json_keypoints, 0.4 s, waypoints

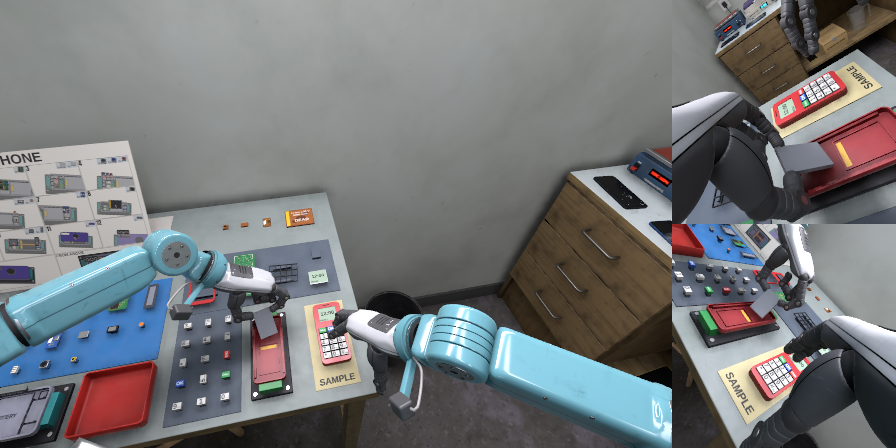R 348 51 908, -11 14 -98, 57 82 6, 96, tips 15 -12 123, 21 106 124, 4 106 125. L 396 247 875, -11 -11 -99, -60 80 -2, 18, tips 17 -23 107, 17 -67 108, 6 -45 62. Base. Camera 119 22 1455, 68 19 -71, 27 -96 0
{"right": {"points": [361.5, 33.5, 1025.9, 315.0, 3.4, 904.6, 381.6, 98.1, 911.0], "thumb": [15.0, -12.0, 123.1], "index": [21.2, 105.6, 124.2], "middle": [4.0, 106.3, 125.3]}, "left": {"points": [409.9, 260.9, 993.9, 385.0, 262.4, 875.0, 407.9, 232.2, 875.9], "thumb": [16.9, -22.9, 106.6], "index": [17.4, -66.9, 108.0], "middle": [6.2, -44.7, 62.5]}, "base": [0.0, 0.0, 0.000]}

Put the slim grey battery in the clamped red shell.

{"right": {"points": [361.4, 33.5, 1025.9, 314.9, 3.4, 904.7, 381.5, 98.1, 911.1]}, "left": {"points": [379.7, 236.0, 1000.9, 386.4, 252.7, 881.7, 398.5, 233.5, 881.9], "thumb": [17.0, -25.0, 105.7], "index": [18.3, -61.2, 105.9], "middle": [6.1, -44.7, 62.4]}, "base": [0.1, 0.0, 0.000]}
